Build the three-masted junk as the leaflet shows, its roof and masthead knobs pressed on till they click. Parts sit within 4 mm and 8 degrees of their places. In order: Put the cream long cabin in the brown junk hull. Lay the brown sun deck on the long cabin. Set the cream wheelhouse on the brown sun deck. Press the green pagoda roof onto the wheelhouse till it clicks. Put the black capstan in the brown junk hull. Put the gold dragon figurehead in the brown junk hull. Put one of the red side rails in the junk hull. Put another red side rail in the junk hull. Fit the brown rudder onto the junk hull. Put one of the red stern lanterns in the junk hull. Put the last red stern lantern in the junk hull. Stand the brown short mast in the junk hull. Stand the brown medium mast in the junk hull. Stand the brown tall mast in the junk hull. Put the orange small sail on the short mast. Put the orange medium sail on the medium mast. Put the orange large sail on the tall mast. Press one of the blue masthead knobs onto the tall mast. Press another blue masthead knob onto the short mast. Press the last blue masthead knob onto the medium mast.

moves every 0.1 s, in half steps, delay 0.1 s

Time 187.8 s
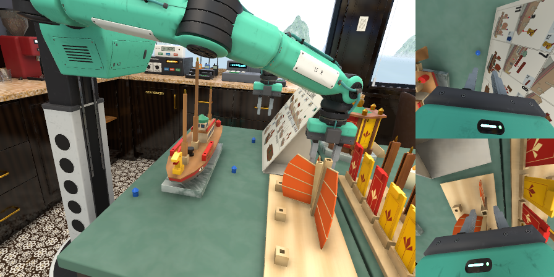C522 R581580396499600499596500474041e498492367 L562568493500600501597501476033e520499575

R497520498
R497512498
hold
R497500501
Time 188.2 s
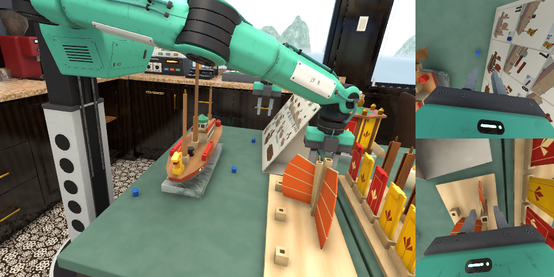C522 R581585396499600499596500474041e498496369 L562568493500600501597501476033e520499575

R497498501500500500460
hold
hold
hold
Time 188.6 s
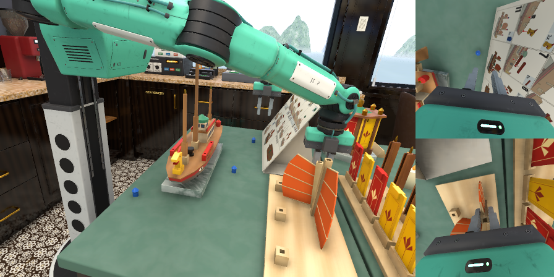C522 R581585396499600499596500473014e498497369 L562568494500600501597501476033e520499575

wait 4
R497488498
R497476498
R497466498
R496460500
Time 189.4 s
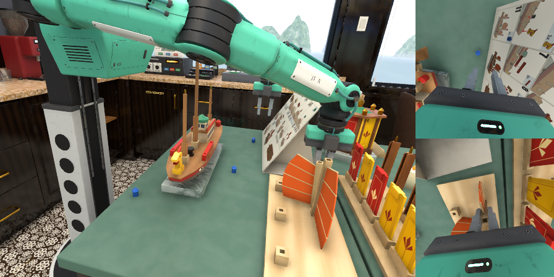C522 R581583396499600499596500474015e498495368 L562568494500600501597501476033e520499575

R497448498
R496436500e499466490
R488420504e500450486
R478404512e493442477
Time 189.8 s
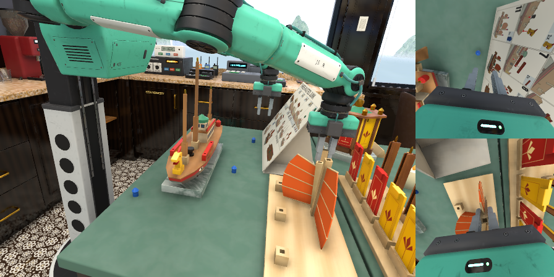C522 R581573396500600499596500474015e497489365 L562568493500600501597501476033e520499575

R459400524502498501500e486440465
R439406533e481440462
R424412535
R413422538
